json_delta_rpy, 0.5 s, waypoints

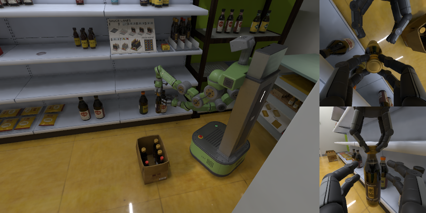R 582 235 500, 91 41 0, 41 -91 0, 66, tips 18 -41 147, 18 41 147, -18 41 146, -18 -41 146. L 643 262 547, 0 0 -100, -53 85 0, 18, tips 19 19 144, 18 -15 144, -18 -12 144, -18 17 144. Base. Camera -497 1189 1489, 61 -51 -60, -62 -78 3

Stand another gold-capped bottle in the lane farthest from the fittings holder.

{"right": {"position": {"x": 48.4, "y": 24.6, "z": 3.6}, "rotation": {"roll": 0.0, "pitch": 0.0, "yaw": -0.5}, "grip": 0.35, "thumb": {"thumb_x": 0.0, "thumb_y": 12.4, "thumb_z": -1.1}, "index": {"index_x": 0.0, "index_y": -16.5, "index_z": -1.2}, "middle": {"middle_x": 0.0, "middle_y": -16.5, "middle_z": -1.2}, "ring": {"ring_x": 0.0, "ring_y": 15.4, "ring_z": -1.2}}, "left": {"position": {"x": -0.8, "y": 0.0, "z": 2.5}, "rotation": {"roll": 0.0, "pitch": 0.0, "yaw": -0.2}, "grip": 0.03, "thumb": {"thumb_x": -1.8, "thumb_y": -27.1, "thumb_z": -14.0}, "index": {"index_x": 3.0, "index_y": 40.0, "index_z": -29.0}, "middle": {"middle_x": 4.0, "middle_y": 34.0, "middle_z": -23.0}, "ring": {"ring_x": 4.0, "ring_y": -39.0, "ring_z": -26.0}}, "base": {"forward": 0.1, "left": 0.4, "turn_left": 0.0}}
